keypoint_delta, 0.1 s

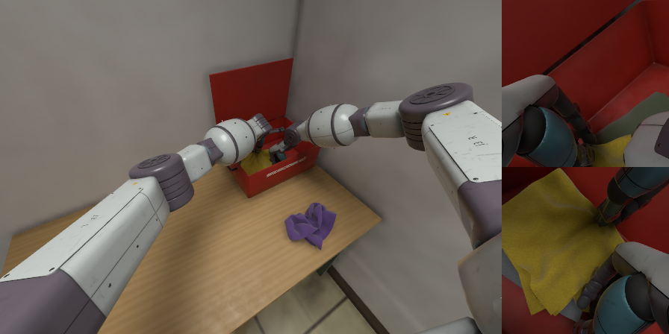R 152 715 717, 20 97 -16, -60 24 76, 17, tips 22 40 153, 30 78 155, 6 76 155. L 34 654 781, 6 100 2, 27 0 -96, 0, tips 22 -51 152, 31 -68 154, 6 -64 153. Base. Head -12 45. Camera 1546, 0 71 71, 100 0 0

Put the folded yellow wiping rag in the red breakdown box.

R501504500504498495498501502t500500500i500501501 L499500501500500501500500501t502475489i499518492m500505498
